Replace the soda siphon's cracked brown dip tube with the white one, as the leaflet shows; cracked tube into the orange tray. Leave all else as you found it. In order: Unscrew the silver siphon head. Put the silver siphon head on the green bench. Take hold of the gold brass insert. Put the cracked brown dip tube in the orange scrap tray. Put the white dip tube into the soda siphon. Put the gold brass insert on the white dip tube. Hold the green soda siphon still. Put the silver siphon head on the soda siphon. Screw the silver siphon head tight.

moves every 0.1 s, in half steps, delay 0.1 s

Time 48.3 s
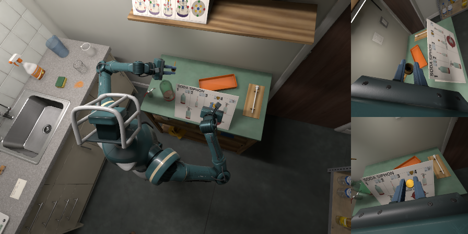C569 R523742349526559576594500467021e524761255 L467724399582553523472571436021e356724411

B501496495
B501496495
B502496495
B502496495
B502496494
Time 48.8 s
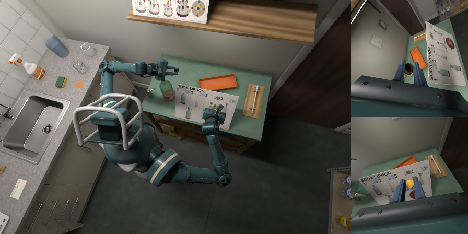C569 R527741346528559576594500465021e526761253 L472724397582553521471571436021e361724411

B502495494
B502495494
B502495494
B502495494
B502495494
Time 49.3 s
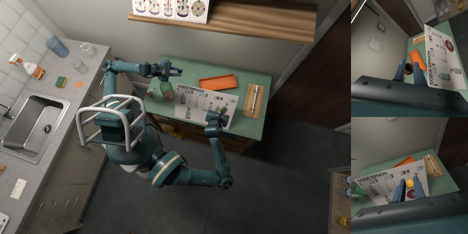C569 R531742342529559575593500463021e527761249 L477724395583553519469571437021e366724411

B502495494
B502495494
B502495494
B502495494
B502495494
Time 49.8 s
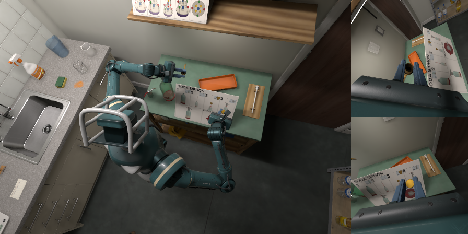C569 R535742338531559574592500461021e529761245 L482724392583553517468571438021e372724411

B502495494
B502495494
B502496495
B502496495
B501496495
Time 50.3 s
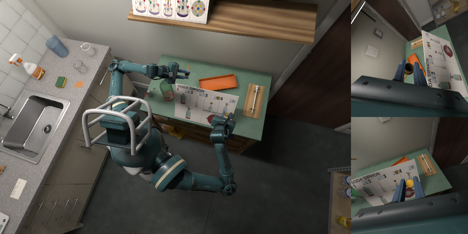C569 R539742335533559574591501459021e531761242 L487724389584553516467571438021e377724411

B501496495
B502496496
B502496496
L500500502 B501497496
B501497496
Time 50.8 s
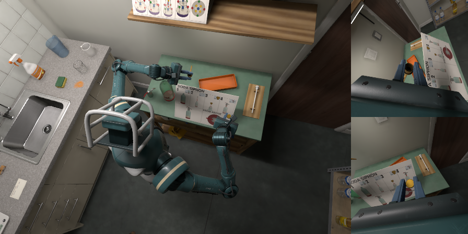C569 R542742332534559573590500457021e532761239 L491725387584553514466571439021e382724410

B501497497
B501498497
B501498497
hold
B500498498
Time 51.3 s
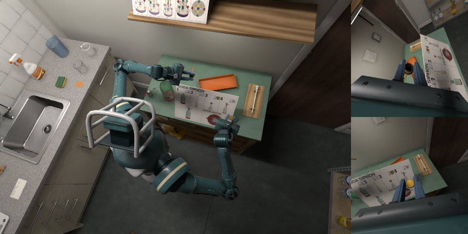C569 R543742330535559573590500456021e533761237 L493724386584553513465571439021e384724410

hold
hold
hold
B501498498
B503493492
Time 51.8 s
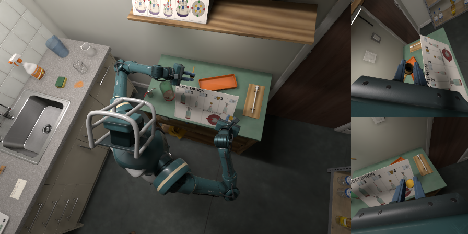C569 R544742329535559572590500456021e533761236 L494724385584553513465571439021e385724410

B506486483
B509478473
B511472467
B511470464
B511470464
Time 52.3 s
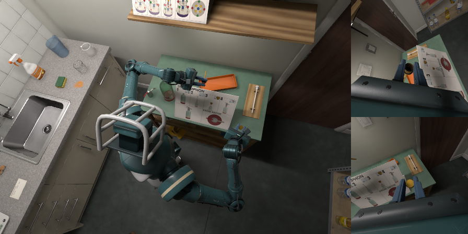C569 R558742313541559569586500448021e538761223 L513724373585553505459571443021e404724408

B510473468
B508479474
B505487483
B503494492
B506496492
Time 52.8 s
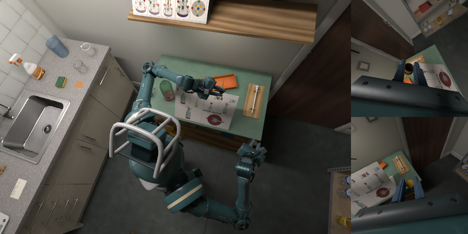C569 R571742293548559565580501440021e543761204 L533724358585553497454571447021e430724402

L498500501500502500500 B515492481
B526485465
B536478452
L506502499 B544473441
B550469433
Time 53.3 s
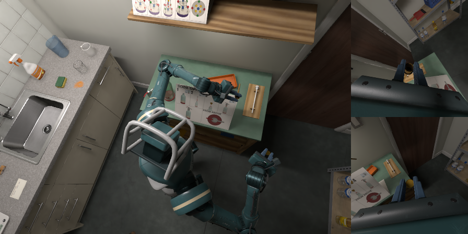C569 R587741278555559558572500431021e548761194 L557724346584553486448571453021e455724403

B553467429
B554466427
B552467429
B548469434
B542473442
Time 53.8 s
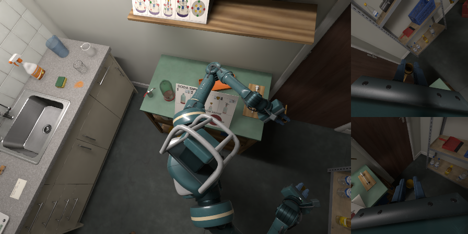C569 R618742236569559542552501414021e558761166 L607725310577553465437571469021e523724392

B535479453
B526485465
B515491479
hold
hold
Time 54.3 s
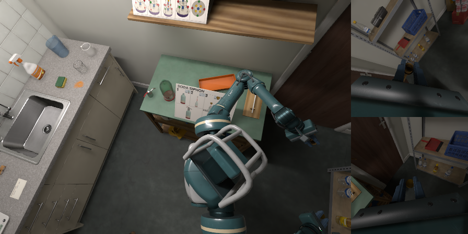C569 R629742211574559532539501408021e560761148 L629725286571553454433571478021e561724376

hold
hold
hold
hold
hold
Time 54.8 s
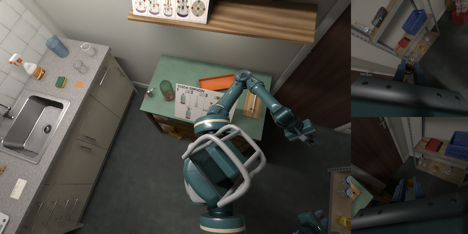C569 R628742212574559532539501408021e560761148 L627724287572553454433571478021e561724377

hold
hold
L496508512501498506500
L490518530500496513500
L482534557499492522500
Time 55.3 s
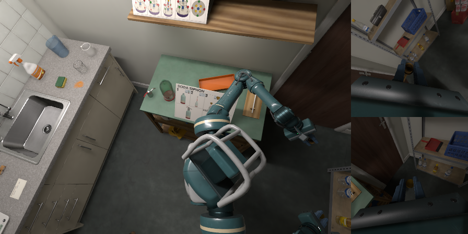C569 R628742212574559532539501408021e560761148 L627726289571555455432569477021e560724377

L476550579500486530500
L469560594502482537500
L466564602503482540500
L465566604502480541500
L465566604503478540500
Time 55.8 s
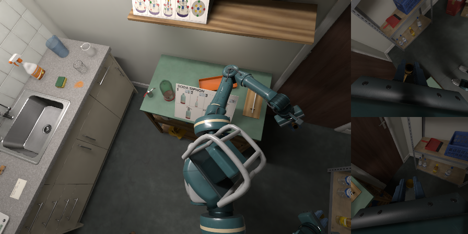C569 R628742212574559532539501408021e560761148 L620740312556575465417546467021e545725386

L462566604504476538500
L460564603505476536500
L460564603507476538500
L460564603508474536500
L460564603508472533500
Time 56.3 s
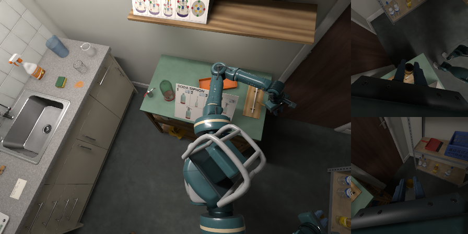C569 R628742212574559532539501408021e560761148 L609758341532592478416517449021e529724391

L459564602508472533500
L457562600509472532500
L455562599512472531500
L455562599514470528500
L454562601514470528500
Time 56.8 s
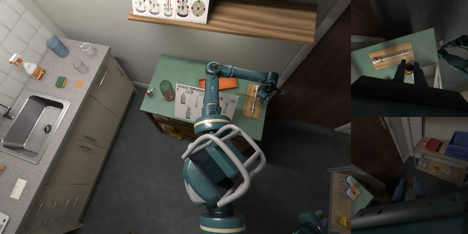C569 R628742212574559532539500408021e560761148 L598776368507599491430498428021e521722392

L453560600515470526500
L451560598516468525500
L452562597519468524500
L451560596520468523500
L451560596523468520500
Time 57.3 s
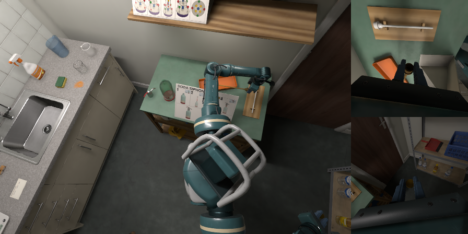C569 R628742212574559532539500408021e560761148 L587791393485599503453496412021e520724392

L448560596524468518500
L447560593524470518500
L447558593525470516500
L449556587528470513500e526520495
L453552580527472510500
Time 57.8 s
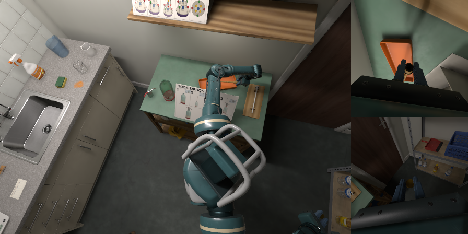C569 R628742212574559532539500408021e560761148 L571810421463591517484512402021e524729391

L467536558521482506500
L479522534512490504500
L492510517
L499504504503498500500
L501500498
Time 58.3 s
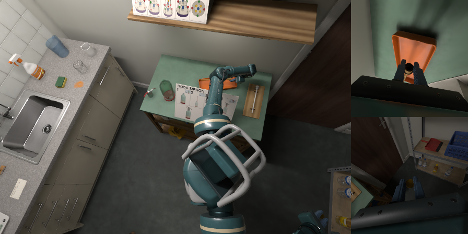C569 R628742212574559532539500408021e560761148 L564817432456587523496524403021e529733390

hold
L500502500
L500510500
L503520500497500500500
L504536501496500499500
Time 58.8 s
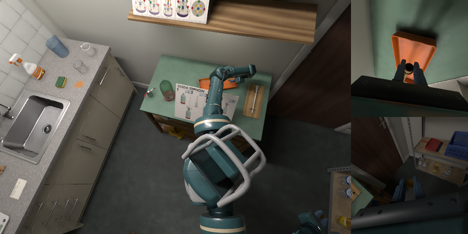C569 R628742212574559532539500408021e560761148 L564819432456587523497524403021e529733390

L503548502497500498500
L502546501497500498500
L502538501
L500524500
L501514498
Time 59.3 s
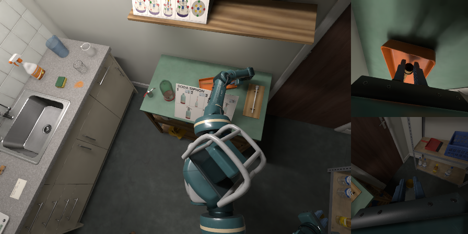C569 R628742212574559532539500408021e560761148 L565830432457588520497521402021e535740387

L500506500
L500502500500500500513
hold
hold
hold
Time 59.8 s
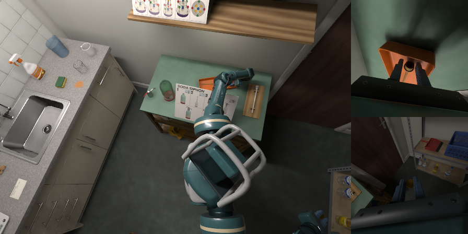C569 R628742212574559532539500408021e560761148 L565831432457588520497521402034e536741386

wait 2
L500486500
L500470500
L500452500
L501438498498500499500
L504442498499496494500
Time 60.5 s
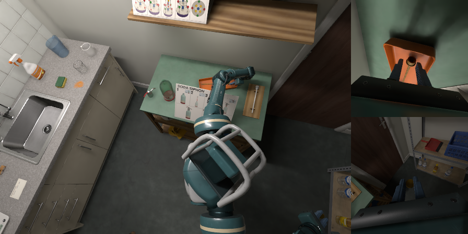C569 R628742212574559532539500408021e560761148 L565825432457588520497521402034e533737388

L511456496501490488510
L524474491504478478500
L541490486505466464500
L556502482504456455500
L566510482500448453500
